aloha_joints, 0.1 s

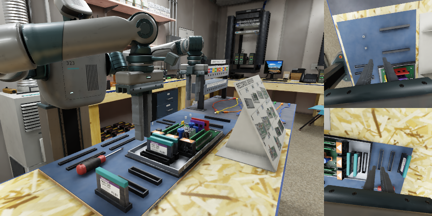R joints 93 28 -81 90 -87 100 -121, 651 -135 133, 0 0 -100, 6 -100 0, 16. L joints 118 61 -111 116 103 -88 -34, 517 354 139, 0 0 -100, 100 6 0, 33. Torso joints 630. Camera 993 -475 325, -61 75 -24, 78 63 0
[2.061, 1.070, -1.935, 2.028, 1.803, -1.532, -0.598, 0.26, 1.626, 0.493, -1.416, 1.571, -1.526, 1.744, -2.116, 0.13, 0.630]

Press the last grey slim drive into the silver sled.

[2.064, 1.071, -1.934, 2.027, 1.805, -1.535, -0.600, 0.26, 1.621, 0.608, -1.426, 1.555, -1.539, 1.738, -2.249, 0.13, 0.628]
